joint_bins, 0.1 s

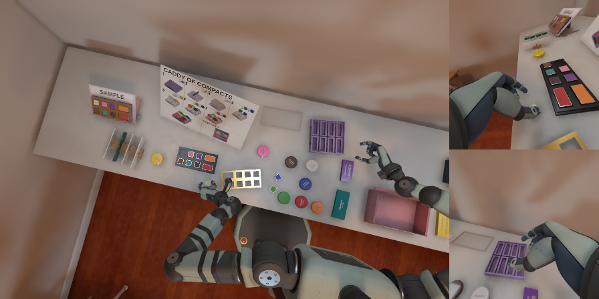R joints 128 37 27 123 1 26 -1, 508 -93 235, 10 66 -75, 99 -16 -1, 28, tips 13 11 104, 13 68 105, 5 36 63, -8 34 55. L joints 120 116 11 132 3 88 -9, 254 469 60, 47 18 -86, 35 -94 0, 23, tips 12 -15 105, 12 -64 105, 5 -36 62, -8 -34 55. Torso joints 826. Base. Camera 278 388 1239, 12 3 -99, 22 -98 -1

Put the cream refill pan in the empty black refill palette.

128 128 128 128 128 128 128 90 128 128 128 128 128 128 128 128 128 128 128 128 134 125 119 125 129 128 133 72 128 128 128 128 128 128 128 128 128 128 128 128 128 128 128 128
